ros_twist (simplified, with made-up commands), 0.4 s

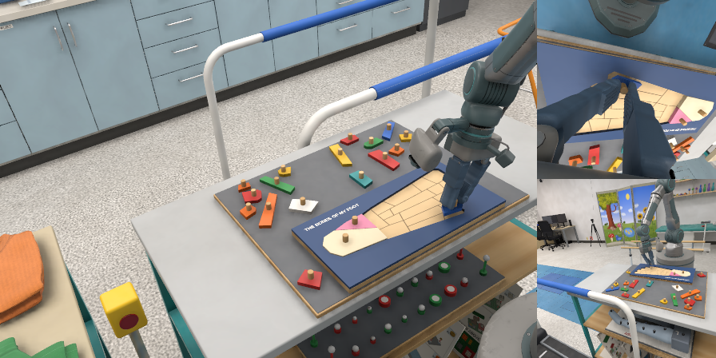R 381 -89 858, 3 23 -97, 9 97 23, 11. Base. Camera -133 571 1508, 73 -36 -58, -51 -85 -11

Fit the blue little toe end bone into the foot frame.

twist: {linear: {x: -0.001, y: -0.002, z: -0.026}, angular: {x: 0.00, y: 0.00, z: 0.00}}
gripper: {position: 0.009}
cmd_vel: {linear: {x: 0.000, y: 0.000}, angular: {z: 0.000}}
